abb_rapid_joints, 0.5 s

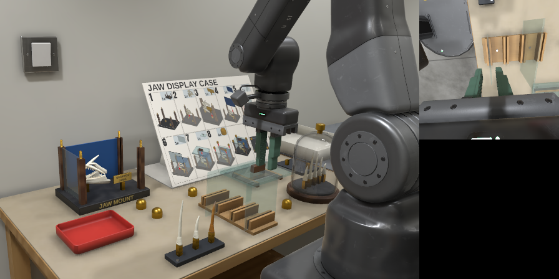R joints 8 23 117 0 39 -97, 363 -106 154, 0 0 -100, 100 -1 0, 23. Torso joints 494. Base. Camera -178 545 436, 72 -64 -27, -66 -75 4
MoveAbsJ [7.6,23.4,117.5,0.0,39.0,-97.2], vmax, fine, tool0;
g_MoveTo 22.9;
Set_torso [493.8];
Set_base [0.0,0.0,0.0];

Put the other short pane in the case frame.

MoveAbsJ [7.7,25.8,118.0,0.0,36.1,-97.3], vmax, fine, tool0;
